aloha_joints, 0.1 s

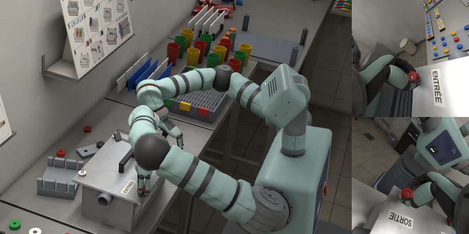R joints 96 49 -75 87 -93 126 30, 435 -115 162, 0 0 -100, -98 21 0, 22, tips 13 22 104, 20 56 105, 5 56 105. L joints 118 39 -101 92 -107 134 -37, 436 116 162, 0 -1 -100, 57 -82 0, 20, tips 14 -22 104, 20 -54 105, 5 -56 105. Torso joints 227. Base. Camera -36 1379 1256, 25 -81 -53, -93 -36 11
[2.056, 0.682, -1.764, 1.605, -1.870, 2.346, -0.643, 0.25, 0.014, -0.022, 0.104, 0.020, -0.054, 0.105, 0.005, -0.056, 0.105, 1.668, 0.852, -1.305, 1.523, -1.622, 2.191, 0.521, 0.27, 0.013, 0.022, 0.104, 0.020, 0.056, 0.105, 0.005, 0.056, 0.105, 0.227, 0.000, 0.000, 0.000]

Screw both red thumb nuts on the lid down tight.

[2.146, 0.678, -1.818, 1.767, -1.974, 2.222, -0.886, 0.07, 0.013, -0.040, 0.098, 0.019, -0.044, 0.102, 0.005, -0.047, 0.102, 1.500, 0.948, -1.100, 1.640, -1.542, 1.921, 1.108, 0.09, 0.015, 0.042, 0.098, 0.019, 0.047, 0.103, 0.005, 0.047, 0.101, 0.227, 0.000, 0.000, 0.000]
